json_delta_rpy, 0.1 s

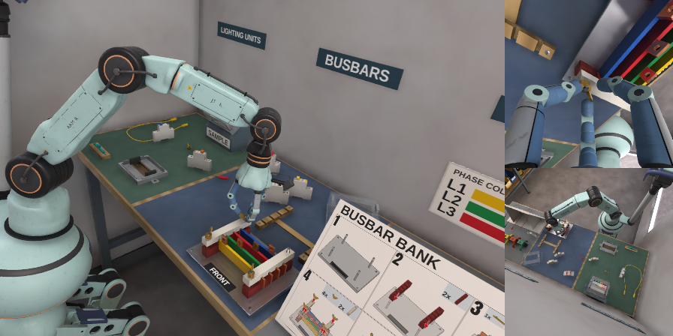R 346 -402 94, -14 0 -99, -99 -9 14, 24, tips 0 -18 145, 18 10 147, -20 9 147. Base. Camera -172 -923 654, 61 61 -50, 74 -66 9

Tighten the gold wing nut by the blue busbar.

{"arm": {"rotation": {"roll": 0.3, "pitch": -0.3, "yaw": -0.4}, "grip": 0.07, "thumb": {"thumb_x": 0.0, "thumb_y": -0.1, "thumb_z": 1.0}}}
